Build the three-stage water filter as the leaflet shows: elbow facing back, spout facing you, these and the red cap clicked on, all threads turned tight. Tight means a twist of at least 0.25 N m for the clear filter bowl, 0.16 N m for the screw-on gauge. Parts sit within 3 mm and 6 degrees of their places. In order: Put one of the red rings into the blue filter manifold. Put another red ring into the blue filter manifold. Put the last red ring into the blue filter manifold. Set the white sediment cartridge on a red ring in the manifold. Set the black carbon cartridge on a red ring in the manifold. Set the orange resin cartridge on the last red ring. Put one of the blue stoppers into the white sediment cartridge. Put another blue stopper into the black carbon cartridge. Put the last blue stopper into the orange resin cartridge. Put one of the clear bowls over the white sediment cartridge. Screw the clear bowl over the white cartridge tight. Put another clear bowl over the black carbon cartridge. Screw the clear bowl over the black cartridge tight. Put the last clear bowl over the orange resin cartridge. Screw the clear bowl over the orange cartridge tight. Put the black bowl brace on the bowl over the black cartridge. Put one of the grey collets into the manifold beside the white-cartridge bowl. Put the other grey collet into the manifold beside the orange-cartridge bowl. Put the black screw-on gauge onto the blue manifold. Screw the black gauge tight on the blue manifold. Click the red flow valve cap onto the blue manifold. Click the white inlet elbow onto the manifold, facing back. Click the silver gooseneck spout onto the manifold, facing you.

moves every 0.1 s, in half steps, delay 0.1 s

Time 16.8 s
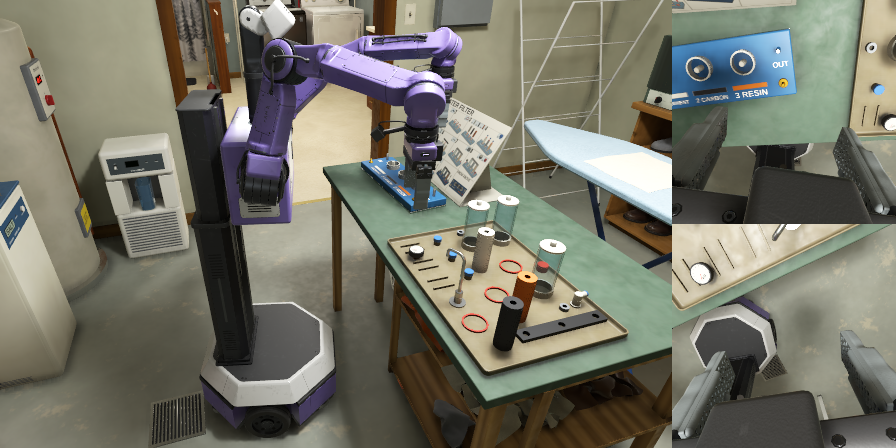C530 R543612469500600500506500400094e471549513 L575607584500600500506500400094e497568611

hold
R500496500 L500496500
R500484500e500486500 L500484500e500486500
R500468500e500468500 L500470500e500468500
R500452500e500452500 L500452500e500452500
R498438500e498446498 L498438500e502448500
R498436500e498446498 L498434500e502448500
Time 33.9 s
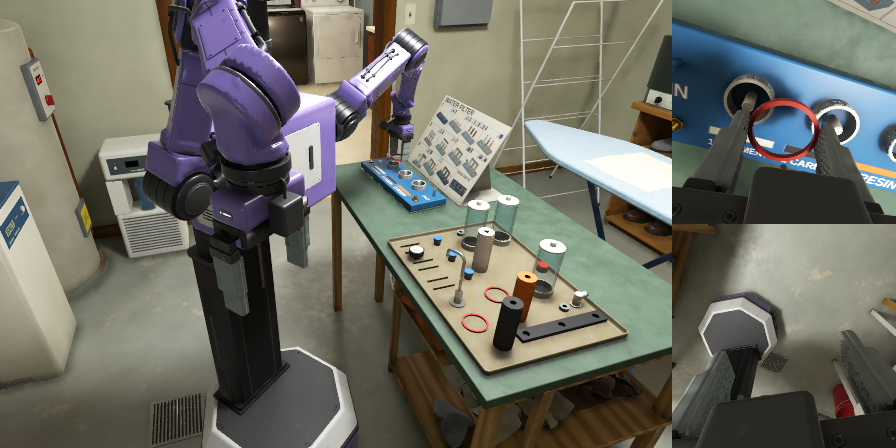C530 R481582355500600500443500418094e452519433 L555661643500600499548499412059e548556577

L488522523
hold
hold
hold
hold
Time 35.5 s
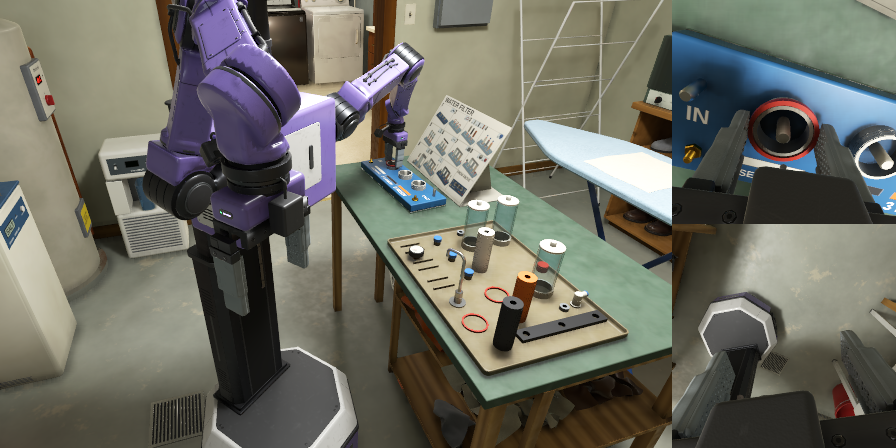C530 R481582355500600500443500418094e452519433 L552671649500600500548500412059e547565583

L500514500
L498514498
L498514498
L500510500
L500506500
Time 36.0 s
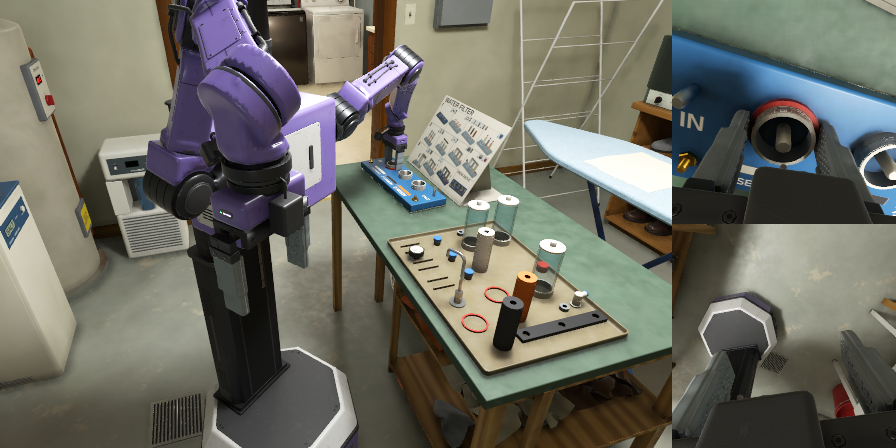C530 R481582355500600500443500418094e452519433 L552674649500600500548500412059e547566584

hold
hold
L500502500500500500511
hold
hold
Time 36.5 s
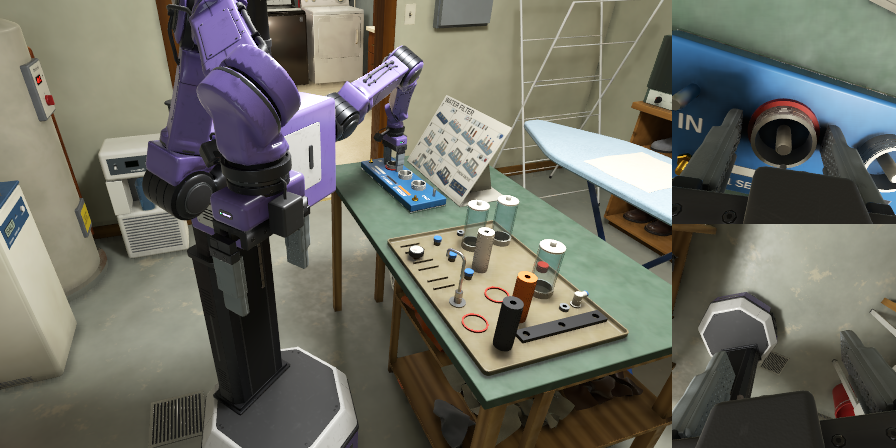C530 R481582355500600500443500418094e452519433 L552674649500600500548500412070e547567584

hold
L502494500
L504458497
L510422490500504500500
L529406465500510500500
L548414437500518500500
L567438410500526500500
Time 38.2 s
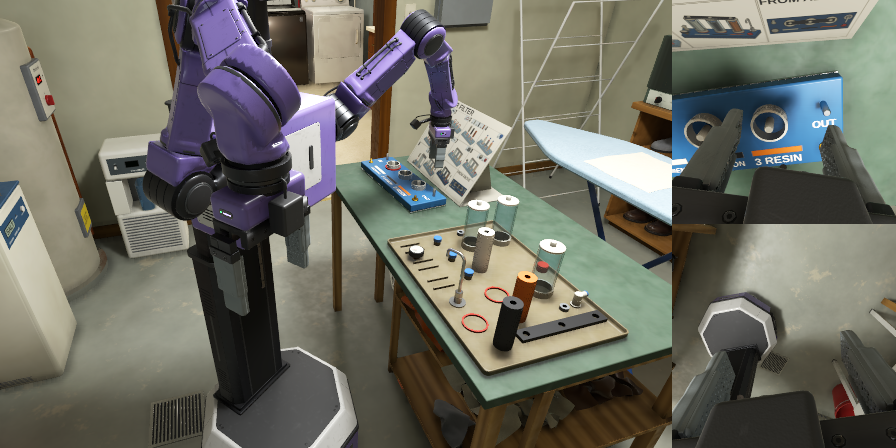C530 R481582355500600500443500418094e452519433 L585648597500600500500500400070e551538540

L552472358498534500500
L548472357498534500500
L543472356498534500500e473484418
L539474355498534500500
L537474353498534500500
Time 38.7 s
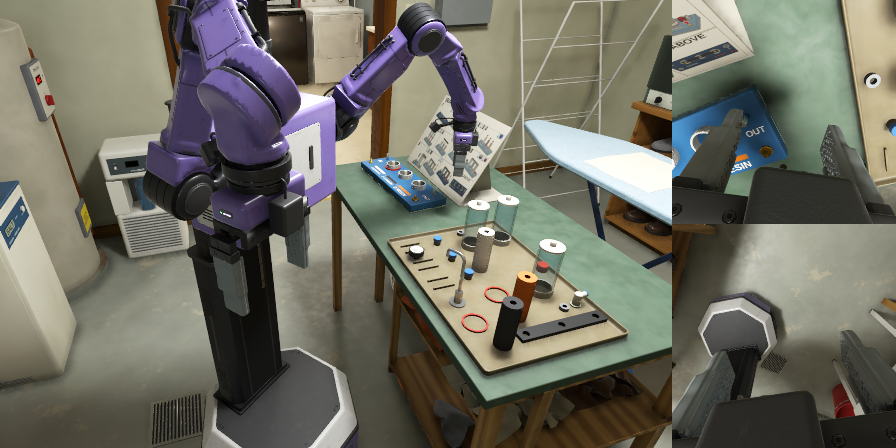C530 R481582355500600500443500418094e452519433 L595642568500600500476501403070e546534522

L532476352498534500500
L526478351500536500500
L522486352500536500500e468500433
L520492351498534500500e470506437
L515500350498534500500e475510440
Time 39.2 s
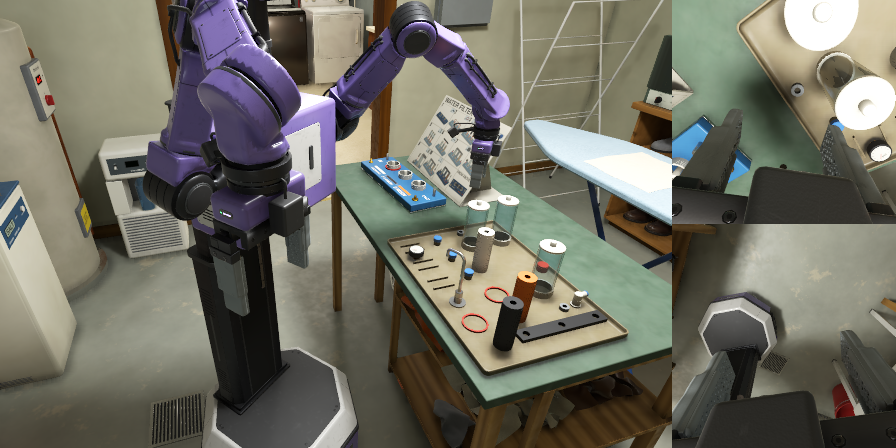C530 R481582355500600500443500418094e452519433 L601638537500600501452501412070e539533508

L512506350498534500500e476514446
L506512352498534500500e479516447
L502518354498534500500
L496522356498534500500e488516464
L493530360498534500500e496518472
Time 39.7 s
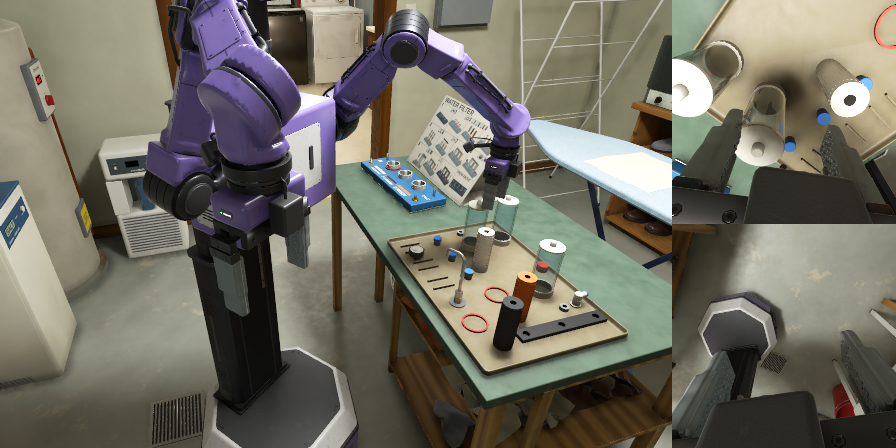C530 R481582355500600500443500418094e452519433 L603640509500600501434500425070e535536498

L491550371498532500500e510522481
L490572386498528500500e525536481
L489596400498524498500
L490610412498520498500
L490614422500518498500
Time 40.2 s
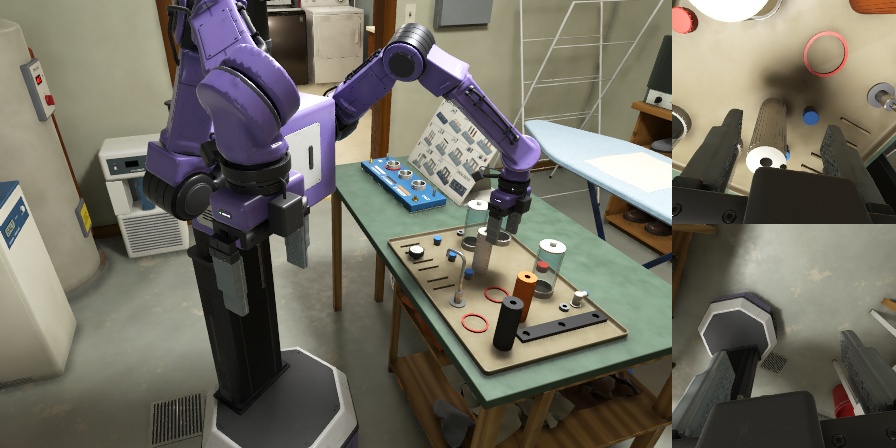C530 R481582355500600500443500418094e452519433 L601651483500600500419500441070e538543492

L488610431500518500500
L489590445500514500500
L491568459498510498500e525544491
L495540477498506498500
hold
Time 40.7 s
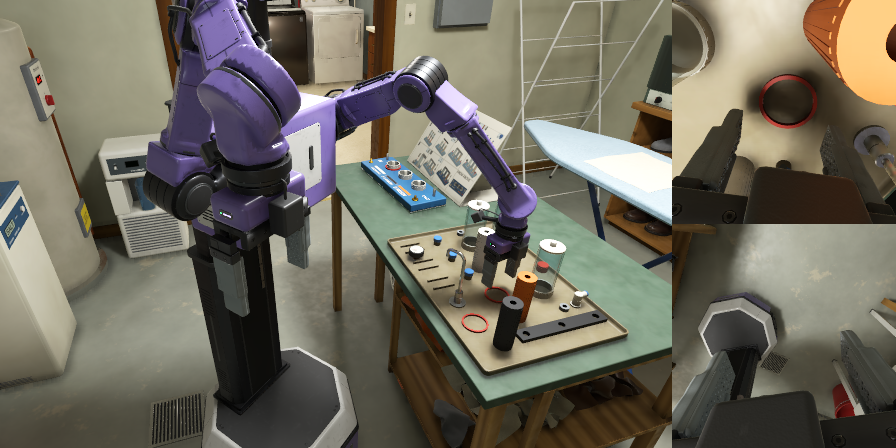C530 R481582354500600500443500418094e452519433 L599673469500600500413500451070e544557486

hold
hold
L502502500
L504518501
L505536503
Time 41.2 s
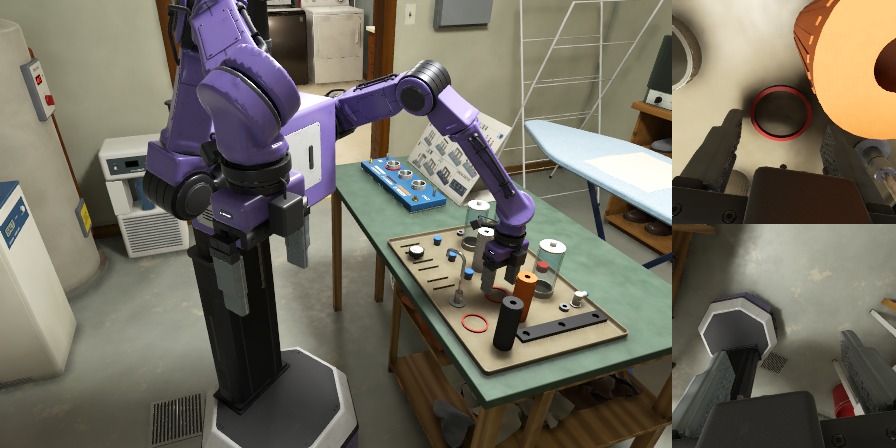C530 R481582355500600500443500418094e452519433 L599674468500600500412500452070e545558486

L505542503
L502536502
L502522500
hold
hold
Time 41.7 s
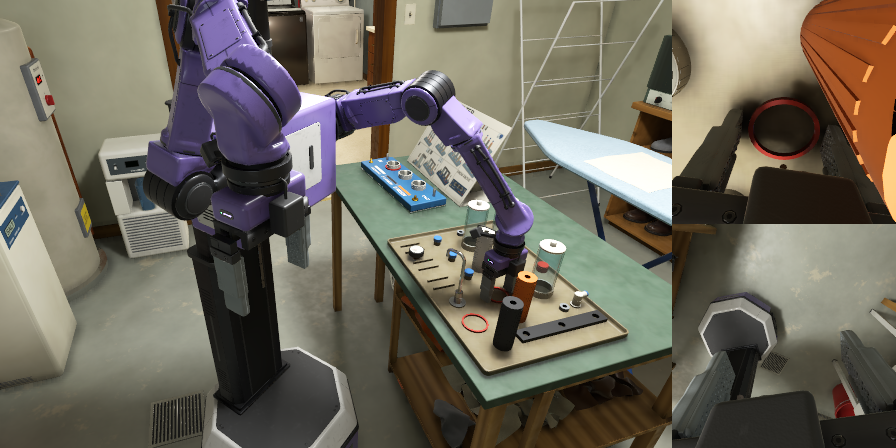C530 R481582355500600500443500418094e452519433 L600681468500600500412500452070e547563486

hold
hold
L500500500500500500460
L500500500500500500460
L498498500500500500460
L498498500500500500490
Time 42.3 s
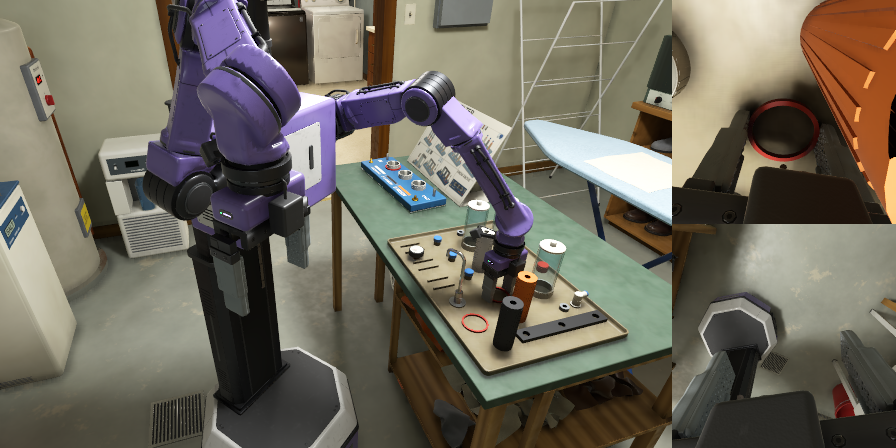C530 R481582355500600500443500418094e452519433 L600681468500600500412500452059e547563486

L501478504500500500490
L502442512500498500490
L504402520500494500500
L503378526500492500500
L502366530500492500500e456414526
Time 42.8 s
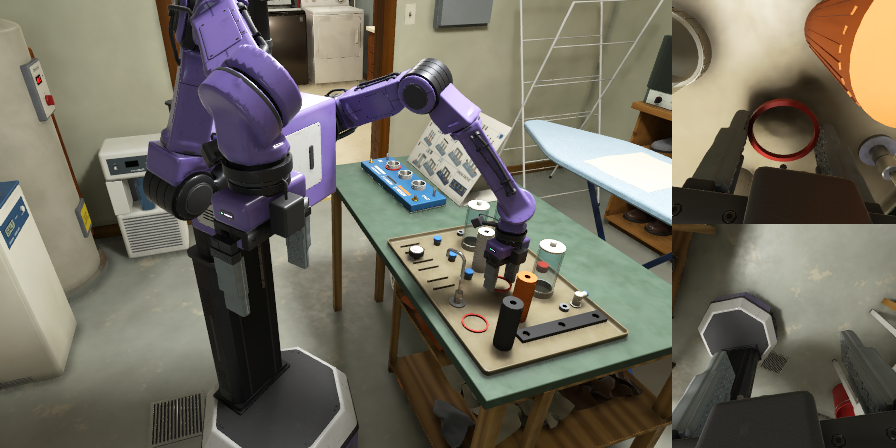C530 R481582355500600500443500418094e452519433 L600671470501600499413500450059e546557488

L503362532500492502500
L504366540500490502500
L507378554500486502500
L508404578500480502500
L510440604500472502500
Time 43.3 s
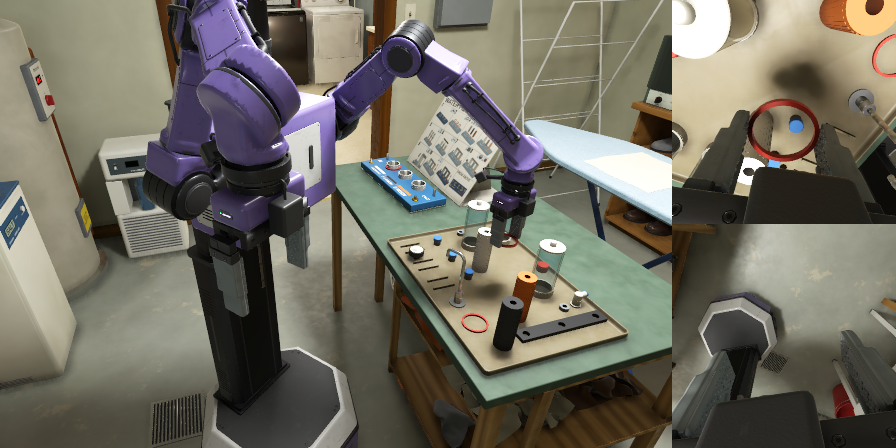C530 R481582354500600500443500418094e452519433 L601642480501600499418500443059e535537496

L509468629500468502500e497470544
L507486640502464502500e503476544
L502492645502464500500e506480546
L497494644502464500500e508482549
L492498645500464500500e508484549
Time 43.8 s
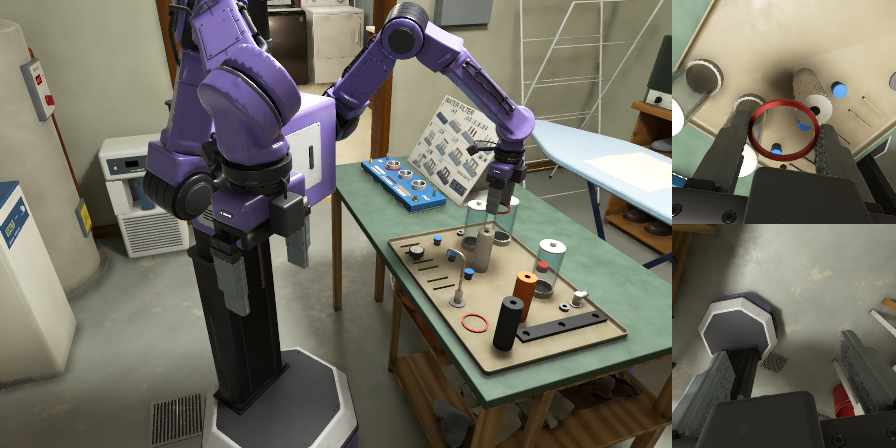C530 R481582355500600500443500418094e452519433 L602638505500600500433500426059e536532505

L488498646500464500500
L484500646500464500500
L482502647502464500500
L477508646502464500500
L473516643502464502500
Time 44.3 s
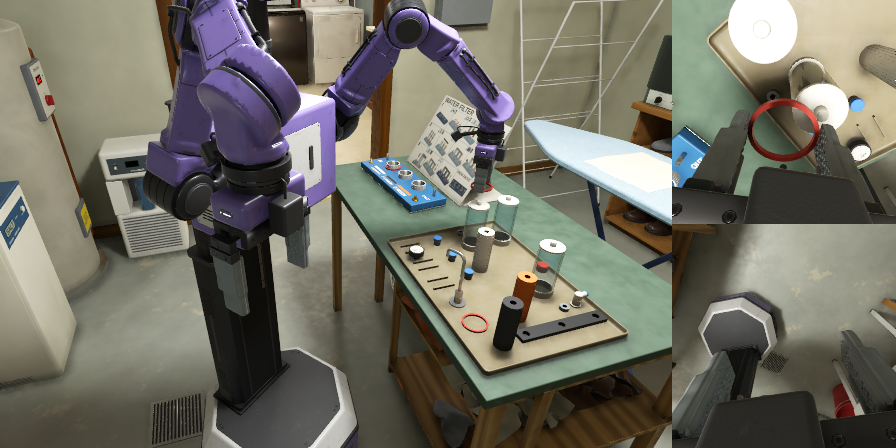C530 R481582355500600500443500418094e452519433 L599638539500600499456499410059e538529519

L468524641502464500500
L464532640502464500500
L459536637502464500500e527514562
L457536636502464500500e528518564
L455536634502464500500e526520566
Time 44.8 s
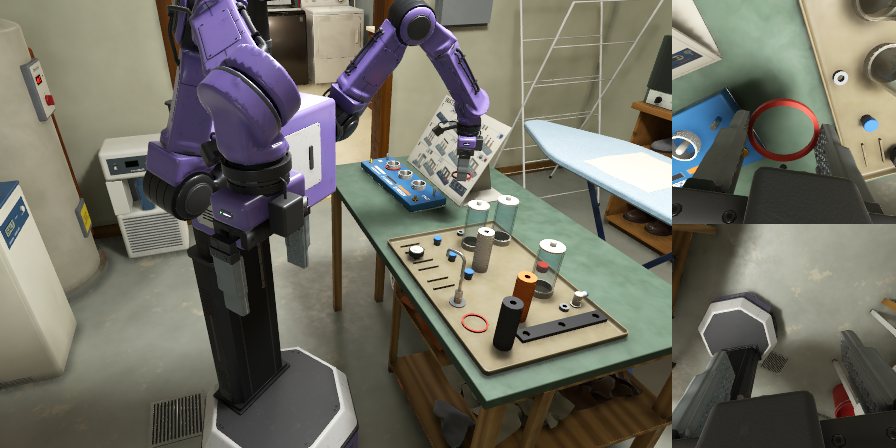C530 R481582355500600500443500418094e452519433 L593644565500600499479499402059e542530530

L452536633502464500500
L447536630500466500500
L443536628500466502500
L440536625502466500500
L436536624502464500500
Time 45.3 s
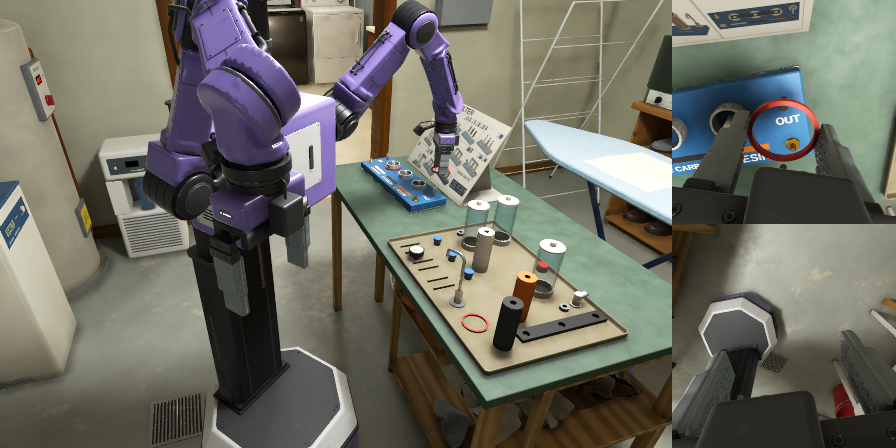C530 R481582355500600500443500418094e452519433 L581652595500600499506499400059e547536549

L435536620502464500500
L432536616502464500500
L431538610502466502500e502544569
L433544602502468500500e510552559
L442546586500474500500e513554550
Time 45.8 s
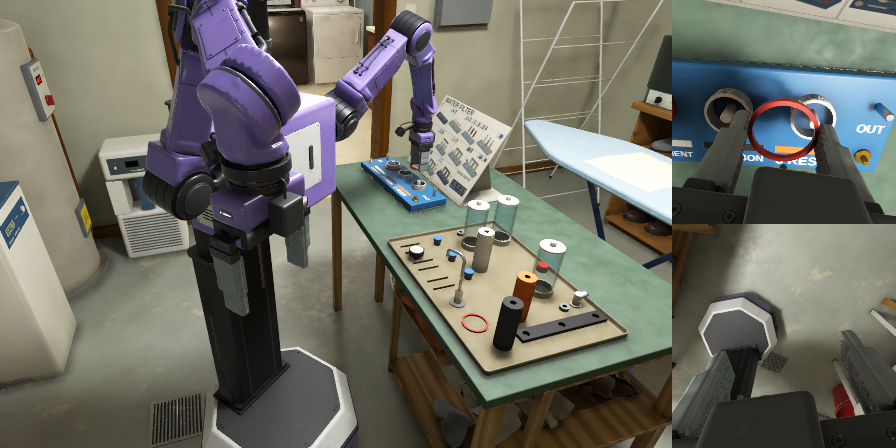C530 R481582355500600500443500418094e452519433 L569659617500600499529499404059e547542563

L456544564502480500500
L471534539502488500500
L486520519
hold
L498502502500498500500
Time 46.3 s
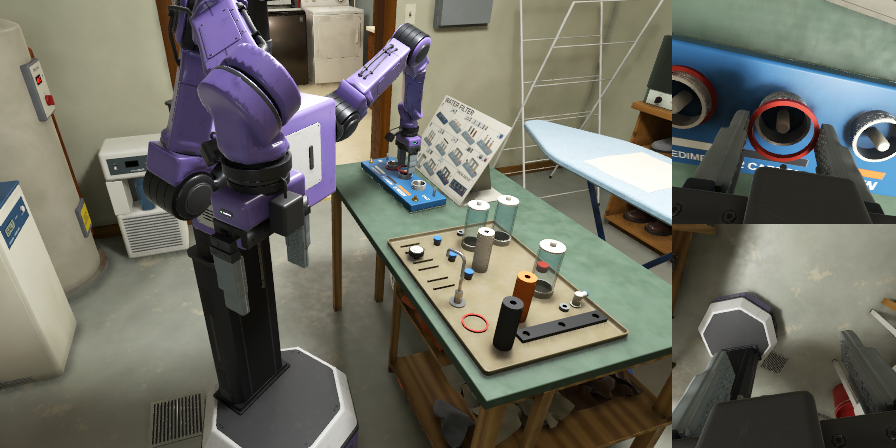C530 R481582355500600500443500418094e452519433 L561667627500600500540500408059e548550571

L500500500
hold
hold
L500504500
L500508500
L500512500
